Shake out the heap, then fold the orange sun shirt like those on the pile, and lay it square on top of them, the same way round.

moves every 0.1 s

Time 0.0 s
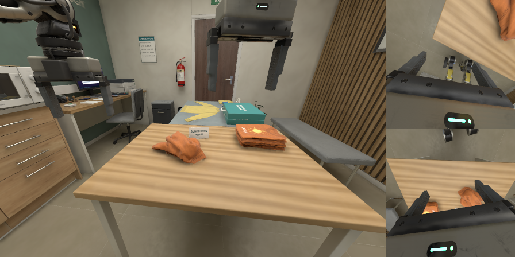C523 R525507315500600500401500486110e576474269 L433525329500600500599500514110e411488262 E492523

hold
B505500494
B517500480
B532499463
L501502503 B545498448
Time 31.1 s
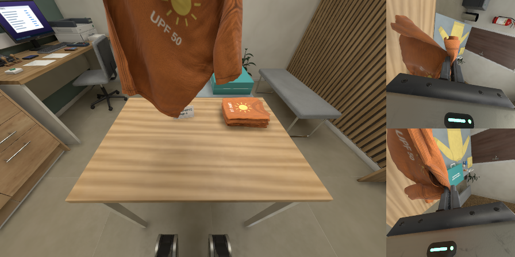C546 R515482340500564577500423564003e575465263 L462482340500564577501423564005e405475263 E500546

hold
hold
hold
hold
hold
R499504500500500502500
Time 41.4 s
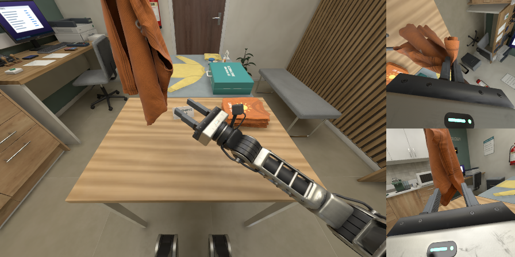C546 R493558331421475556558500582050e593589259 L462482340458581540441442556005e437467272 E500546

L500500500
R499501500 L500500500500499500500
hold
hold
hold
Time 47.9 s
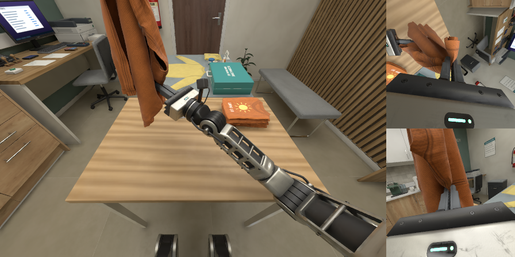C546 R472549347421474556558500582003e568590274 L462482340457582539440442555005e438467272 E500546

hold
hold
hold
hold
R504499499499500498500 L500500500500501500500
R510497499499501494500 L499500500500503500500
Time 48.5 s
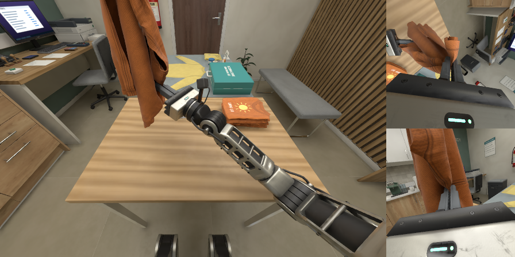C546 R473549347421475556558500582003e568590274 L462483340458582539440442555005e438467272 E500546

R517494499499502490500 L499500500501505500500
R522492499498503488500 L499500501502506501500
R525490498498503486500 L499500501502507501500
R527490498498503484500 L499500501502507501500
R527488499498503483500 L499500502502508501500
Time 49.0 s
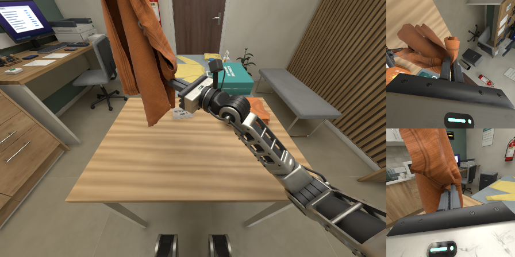C546 R484544346420496560560488579003e577586276 L461483341461580546448440560005e433467270 E500546

R526487499497504484500 L499500502502508502500
R525487498497504484500 L499500501502508502500
R525486498497503484500 L499500501502508501500
R524485498498503484500 L499500501502508501500
R523485499498503484500 L499500501502508501500e490499494
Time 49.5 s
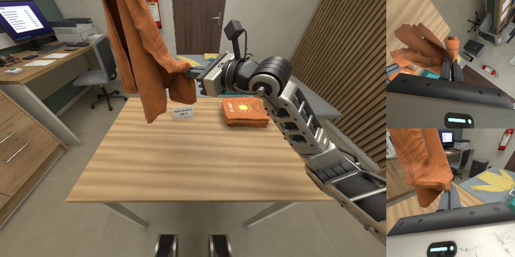C546 R498537345427522565560474576003e587573285 L460483341467577554459436565005e427467269 E500546

R523484499497504484500 L499500501502508502500
R523483499497503483500 L499500501502508501500
R521483499498503483500 L499501501502508501500
R520482499500503484500 L499501501502508501500
R520481498501502484500 L499500501502508501500
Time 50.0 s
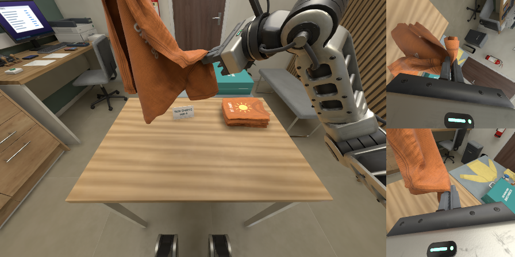C546 R510528345441544568554459574003e592555293 L460483342473574562470433568005e421468266 E500546

R520480498501501483500 L499500500502507501500
R519479499501501483500 L500501500502507500500
R519477499501501483500 L500501501502507500500
R519476499502501483500 L500501501501508501500
R518475498502501484500 L499501501501508501500
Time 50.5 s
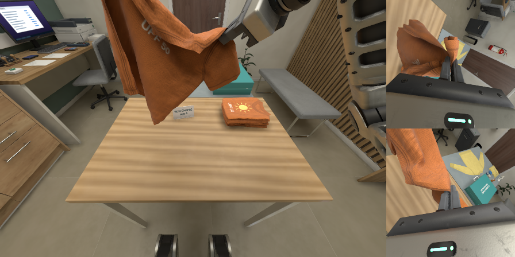C546 R521516344459558570540442572003e593536297 L460484342481572567480430569005e416470265 E500546

R517474498502501484500 L500501501502508500500
R516473499501501483500e504459497 L500501500502507500500
R516472499502501483500e507452491 L500501500502507500500
R517471499502501484500e507452487 L500501500502508501500
R516471499502500484500e503455486 L500501501502508501500
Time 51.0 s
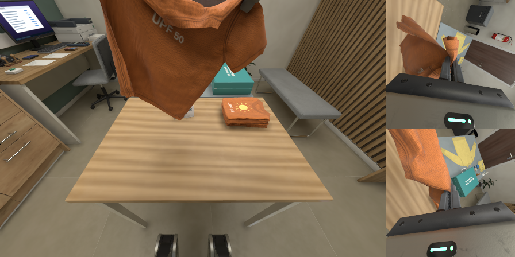C546 R530502343479566572521431569003e594513294 L460484343491569572491428568005e410473265 E500546

R515470499501500484500e500457485 L499501501502508500500
R513470499501501484500e496461485 L499502501501507500500
R511472498502501486500e493466487 L500502500501506501500
R509478499502501489500e495475489 L500501500501505501500
R506485500501500492500e496483492 L500500500501504500500
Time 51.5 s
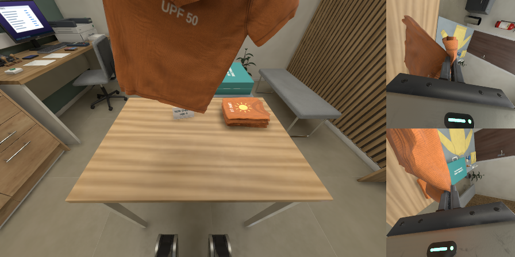C546 R536487342498567574503426567003e593495287 L460485343499567574499426567005e405476264 E500546

R503492500
hold
hold
hold
L500500500
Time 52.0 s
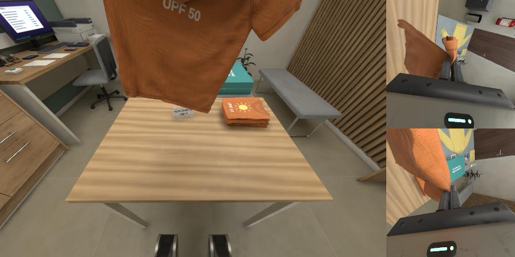C546 R537485342500567574500426567003e592492286 L460485343501567574500426567005e405476264 E500546

hold
hold
hold
hold
hold
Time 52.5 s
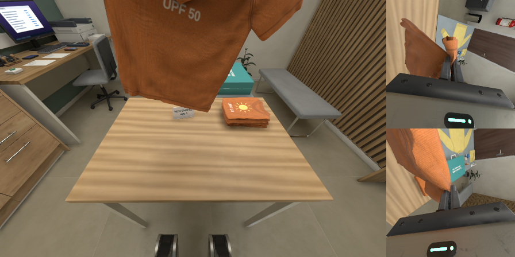C546 R537485342500567574500426567003e592492286 L460485343500567574500426567005e405476264 E500546

hold
hold
hold
hold
hold
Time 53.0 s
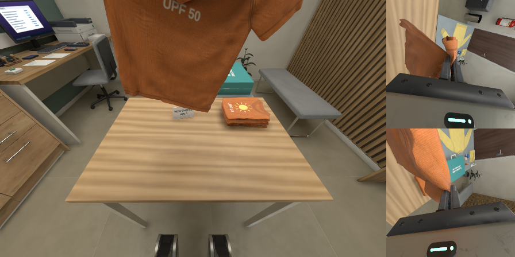C546 R537485342500567574500426567003e592492286 L460485343500567574500426567005e405476264 E500546

hold
hold
hold
hold
hold
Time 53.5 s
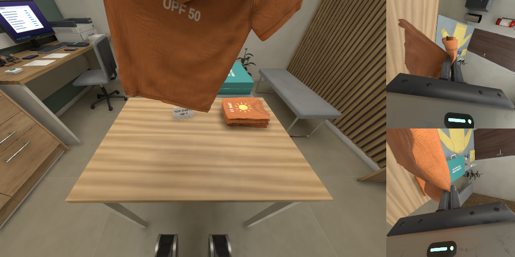C546 R537485342500567574500426567003e592492286 L460485343500567574500426567005e405476264 E500546

hold
hold
hold
hold
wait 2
L500501500
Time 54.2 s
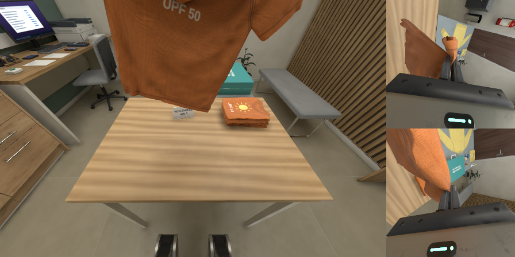C546 R537485342500567574500426567003e592492286 L460485343500567574500426567005e405476264 E500546

R499499500500501500500 L501507500500500498500
R498497500500502500500e498493496 L503516500499500494500
R497496500500502499500e496489495 L505526500499501490500
R497494500500503499500e495489495 L508532499498501487500
R496494500500504500500e493489496 L512537499498501485500
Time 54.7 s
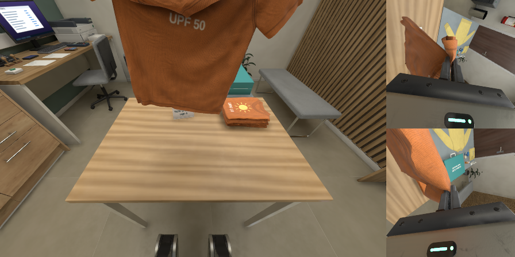C546 R536483342503567574502426567003e591489284 L462495343510568573491427568005e399481265 E500546

R496494500499504501500e492489496 L514539500497501484500
R497494500499504500500e492489496 L516538500497501483500
R497495500500504500500e492489496 L518536499498501483500
R496495499500504500500e493490495 L519534499498501484500
R497496499499504500500e492491496 L520532499497501484500
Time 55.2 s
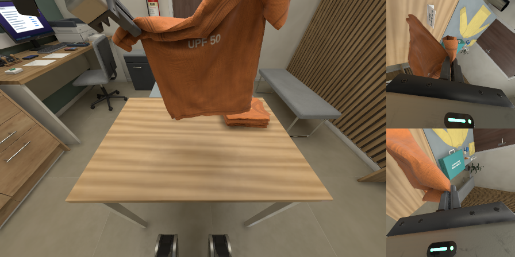C546 R534480342508568573508427567003e586483282 L471515343531564570471436571005e393491267 E500546

R497496500499504500500e492491496 L522530499497501484500
R497496500499504500500e492491496 L524529499498502484500
R496497499499504500500e492491495 L528528500498502484500
R496497499499504500500e492492495 L530527500498502485500
R497497500499504501500e492492496 L533525499498502485500
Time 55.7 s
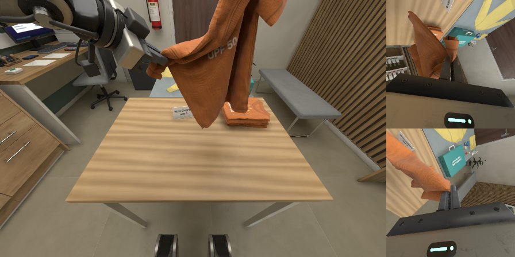C546 R532479342514569571513428568003e582478280 L485530342551556566457450575005e392498274 E500546

R497498500499504501500 L536524499498503485500
R497498500500504500500e493493495 L536521499497503485500
R498499500499503500500e493493494 L533518499497502486500
R498499499499502500500e495494495 L526512499499501489500
R499499500500502500500e497495496 L519508500499500493500
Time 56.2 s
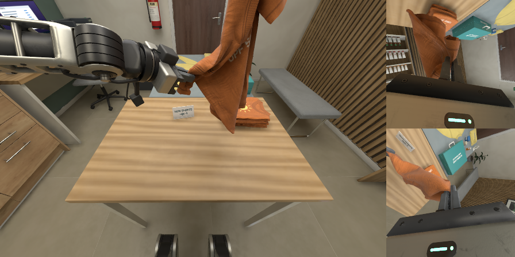C546 R531478342518571568518429568003e578475278 L502541342566544561449465579005e398508285 E500546

L510504500499500496500
hold
hold
hold
hold
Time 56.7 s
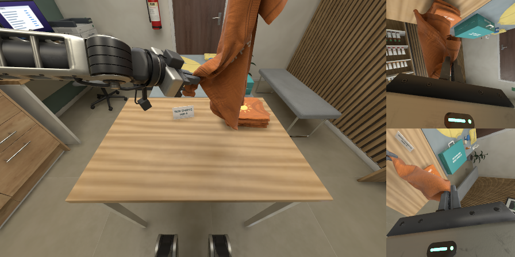C546 R531478342519570568518429568003e578474277 L505542342567542561448468579005e399510287 E500546

hold
hold
hold
L500500500500500500540
L500500500500500500540
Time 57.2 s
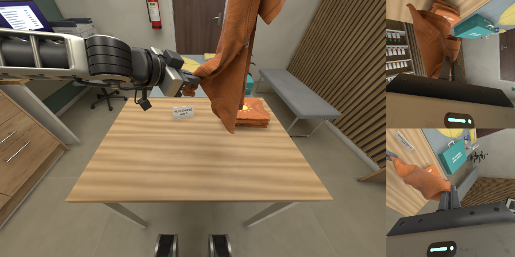C546 R531478342519570568518429568003e578474277 L505542342567542561448468579019e399510287 E500546

L500500500500500500540
L500500500500500500515
hold
hold
L499500499
